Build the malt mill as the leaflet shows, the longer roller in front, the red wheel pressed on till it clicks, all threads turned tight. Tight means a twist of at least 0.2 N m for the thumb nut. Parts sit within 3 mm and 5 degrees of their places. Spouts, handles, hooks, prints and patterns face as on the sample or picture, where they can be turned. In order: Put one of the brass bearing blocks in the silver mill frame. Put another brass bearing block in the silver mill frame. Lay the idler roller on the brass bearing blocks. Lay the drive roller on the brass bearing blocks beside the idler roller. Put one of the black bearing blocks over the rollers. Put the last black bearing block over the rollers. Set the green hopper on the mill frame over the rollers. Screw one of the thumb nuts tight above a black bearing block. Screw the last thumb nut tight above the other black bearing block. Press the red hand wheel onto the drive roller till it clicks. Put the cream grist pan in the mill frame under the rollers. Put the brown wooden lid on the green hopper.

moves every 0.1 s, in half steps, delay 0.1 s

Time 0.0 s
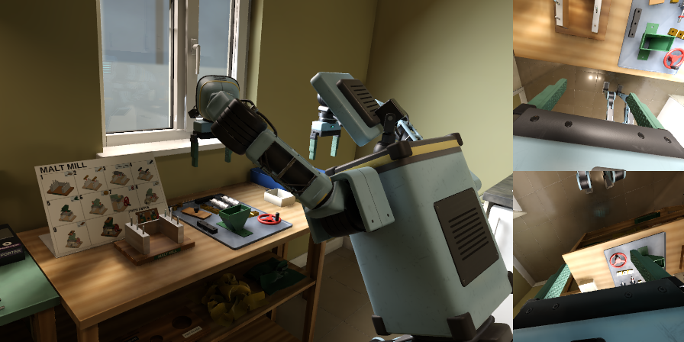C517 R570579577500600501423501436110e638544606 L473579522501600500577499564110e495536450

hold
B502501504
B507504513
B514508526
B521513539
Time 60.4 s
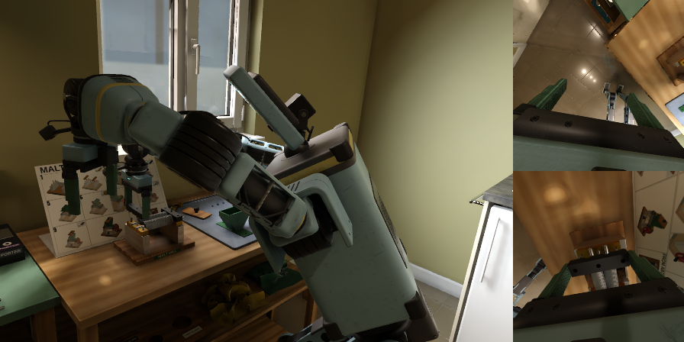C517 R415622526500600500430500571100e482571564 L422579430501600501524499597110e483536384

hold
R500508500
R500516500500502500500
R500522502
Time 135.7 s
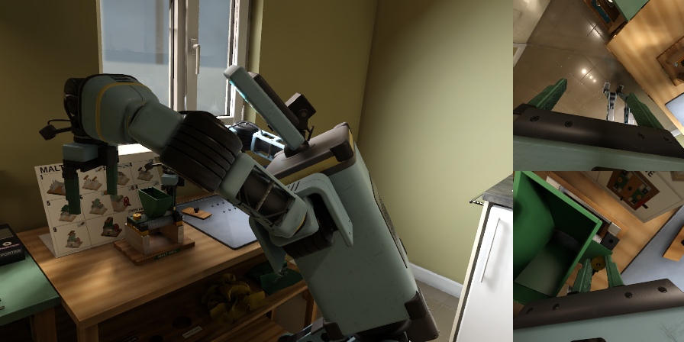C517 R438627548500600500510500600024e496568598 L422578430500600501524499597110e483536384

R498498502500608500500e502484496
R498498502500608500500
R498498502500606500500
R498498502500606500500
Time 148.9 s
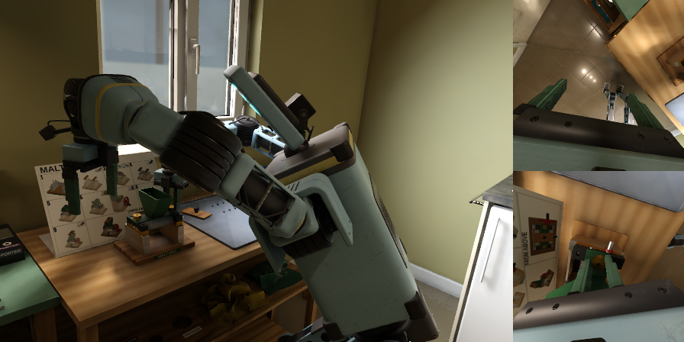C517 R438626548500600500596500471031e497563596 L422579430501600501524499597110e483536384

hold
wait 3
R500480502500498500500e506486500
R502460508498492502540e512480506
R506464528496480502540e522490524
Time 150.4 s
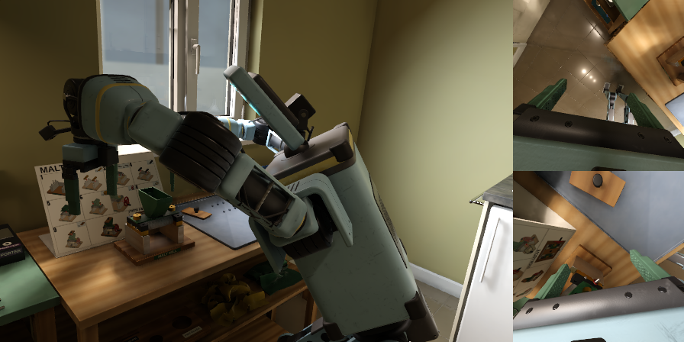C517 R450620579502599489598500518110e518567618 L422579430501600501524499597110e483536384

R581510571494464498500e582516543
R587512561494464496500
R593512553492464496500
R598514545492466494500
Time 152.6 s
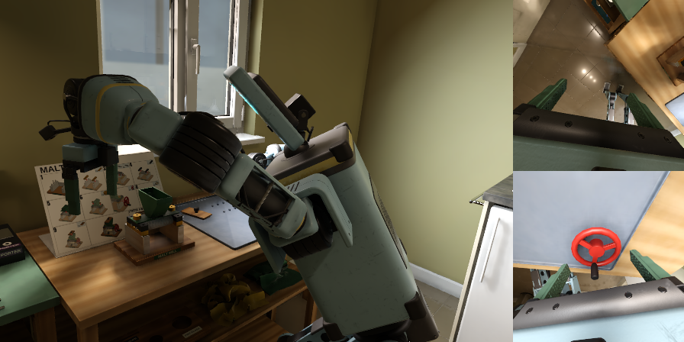C517 R527646599533594490532499595110e581588632 L422579430501600501524499597110e483536384

R502538496498500500500
R502542498
R500534500
R500520502
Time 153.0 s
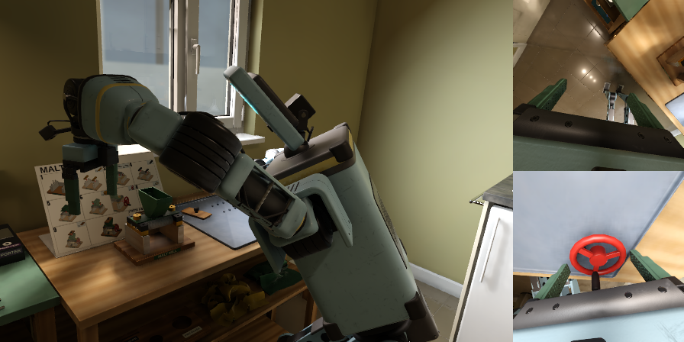C517 R527653599533594489531500595110e580588632 L422579430501600501524499597110e483536384

hold
R500500500
R500500500500500502460
R500500500500500502460
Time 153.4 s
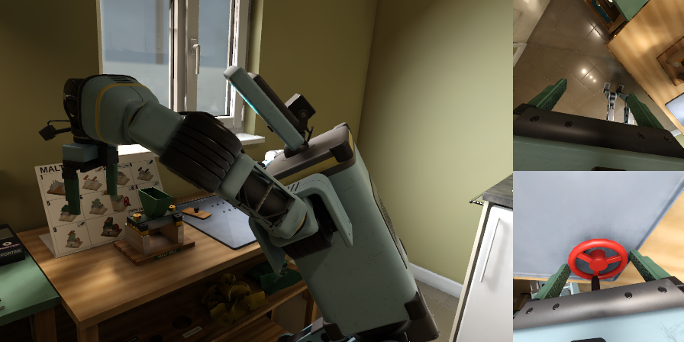C517 R527655599533594489532500595108e580588632 L422579430501600501524499597110e483536384

R500500500500500500460
R500500500500500500490
R500500500500500500490
R500500500500500500490
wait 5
L500500496
L502498492500498500500
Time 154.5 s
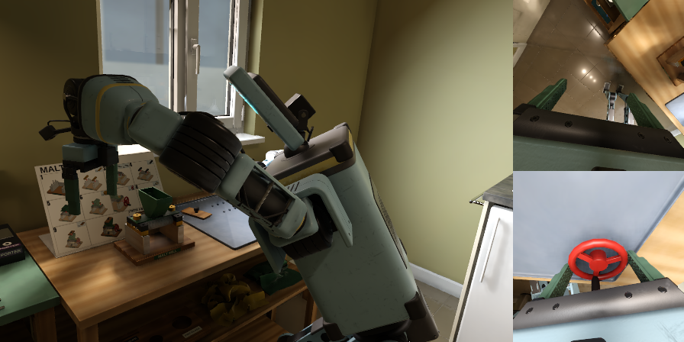C517 R528655599532594489532501595098e580588632 L422579430501600501524499597110e483536384

L502496486502496500500
L504494480502494500500
L504492474502492500500e518498484
L506492468504490500500e522496482
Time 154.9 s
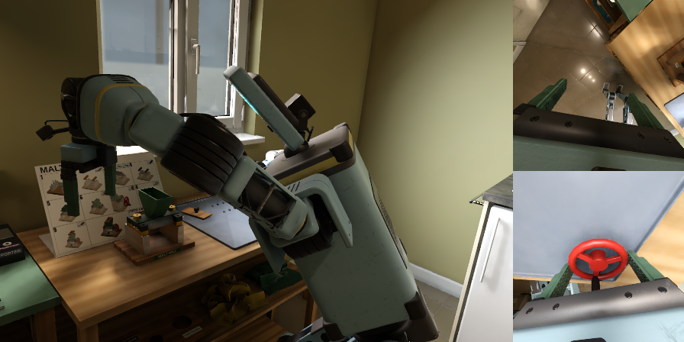C517 R528655599532594489532501595098e580588632 L423578427501600502521498598110e484536382

L508492464506490500500e524502476
L510492458506488500500e526506472
L512492454506486500500e528506470
L514494454508486500500e530508468
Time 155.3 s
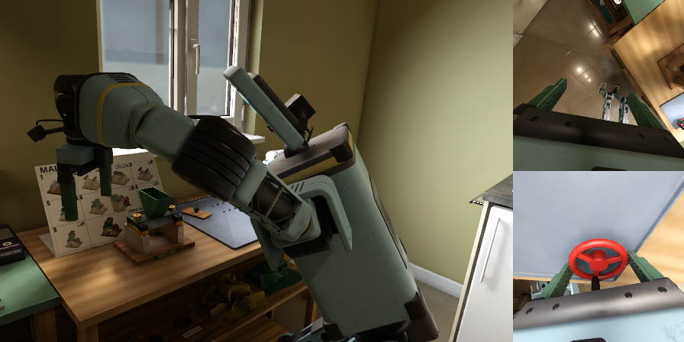C517 R528655599532594489532501595098e580588632 L425576419500600506513494599110e489537377

L518496452510486500500e532512466
L521498448510486498500e534516464
L521500448512484496500e532520464
L523504448514484496500e534524462
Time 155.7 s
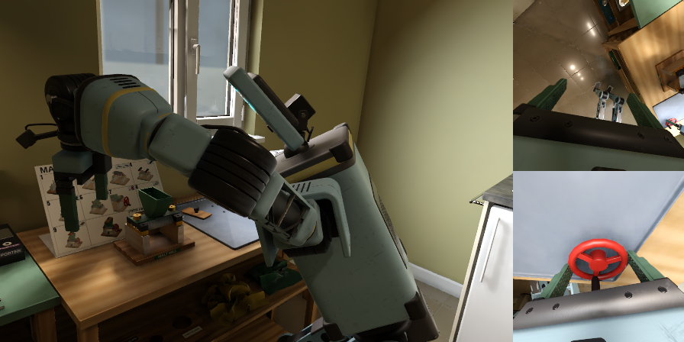C517 R527655599532594489532501595098e580588632 L429575408500599513502487599110e496539369

L525510450516486496500e536528462
L526514454518486496500e534534462
L526518460518486494500e532540464
L526522464520488494500e528544466
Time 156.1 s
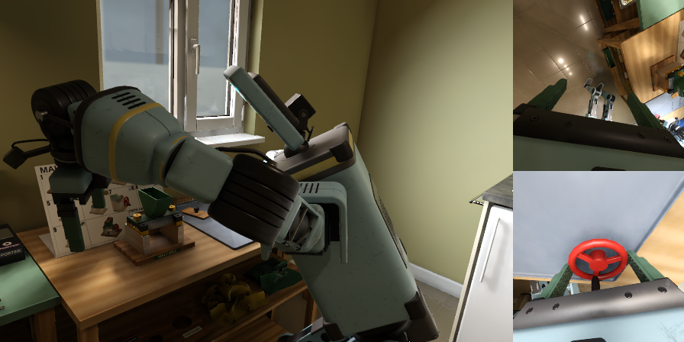C517 R528655599532594489532501595098e580588632 L434577397500597525490475596110e504546361

L524526470522490494500e526550466
L522530478524492494500e518552470
L520534488526496492500e514556474
L518534498526498492500e508560478
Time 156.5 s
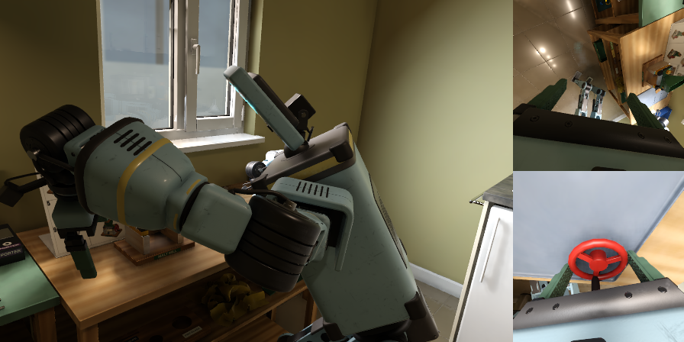C517 R528655599532594489532501595098e580588632 L439583391501591542481459589110e510557353

L514534506526502492500e502564482
L510536516526506492500e496568486
L506534528528510494500e486566492
L504530538528514494500e478566498
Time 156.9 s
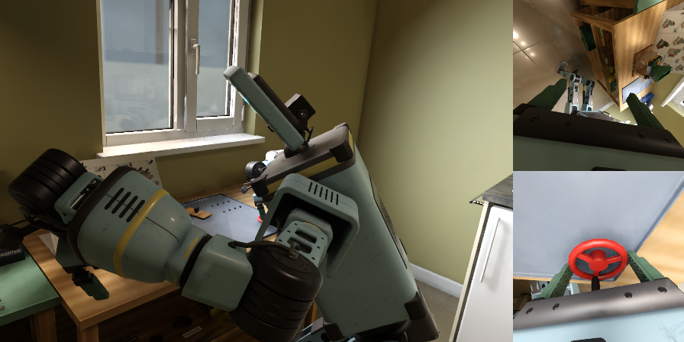C517 R528655599532594489532501595098e580588632 L442590392507580559479443580110e511572349

L502526546526516496500e468564504
Re500504500 L497520556524520496500e464562510
L497516566524522498500e452558518
L495510578524526498500e448554523
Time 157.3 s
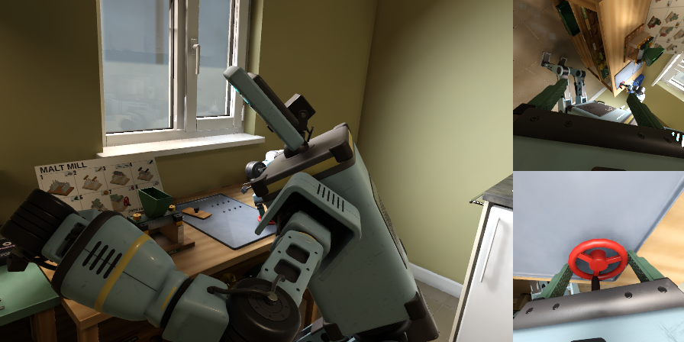C517 R528655599532594489532501595098e580588632 L443596402518567573486429569110e505585349

L495506580520528498500e444546529
L495496582518530502500e438530535
L493498586514530502500e438522539
Re496492502 L491500588512528504500e436514541
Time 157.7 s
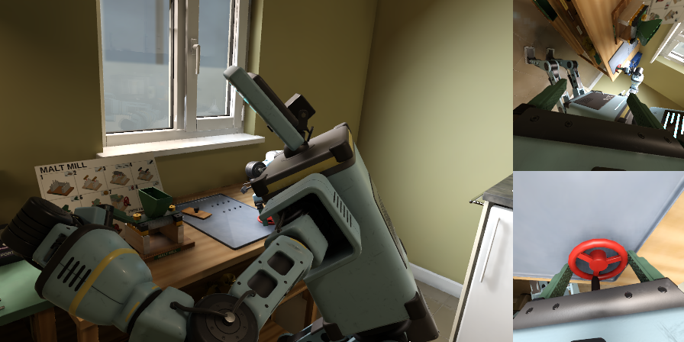C517 R527655599532594489532501595098e581589632 L442597420534554577500419558110e492595356

L487502588510526504500e436504547
L485504584506524506500e442496547
L483510580502520508500e446488547
L481514574500516508500e452482545
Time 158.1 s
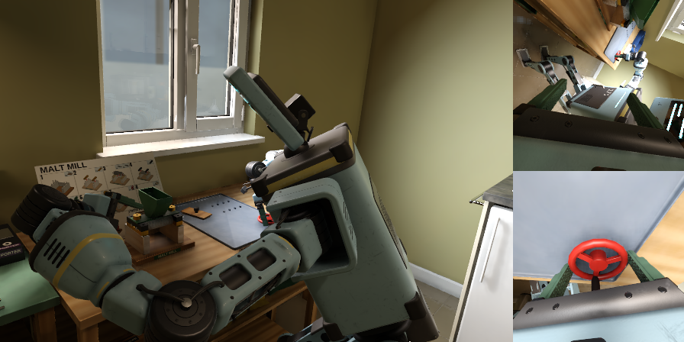C517 R527655599532594489532501595098e580588632 L439597439548551572514415551110e477596367

L479518570498514508500e454474546
L479520564496514510500e460472544
L479520560494512512500e466470542
L481520554492510512500e468466542
